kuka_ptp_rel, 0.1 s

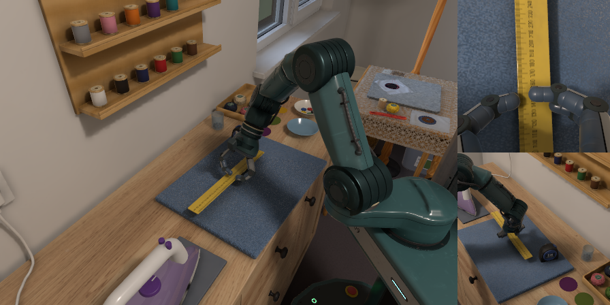R joints 16 58 29 111 39 52 -55, 383 -293 49, 45 22 -86, 64 -75 14, 17, tips 0 -20 109, 10 3 105, -10 21 112. Torso joints 593. Camera 551 357 649, -19 -77 -61, -97 24 0

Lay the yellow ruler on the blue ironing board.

PTP_REL {A1 0.66, A2 0.99, A3 0.66, A4 0.74, A5 -0.18, A6 -0.52, A7 -2.06}
GRIP(3.3)
SET_thumb({thumb_x 0.0, thumb_y -1.0, thumb_z 0.5})
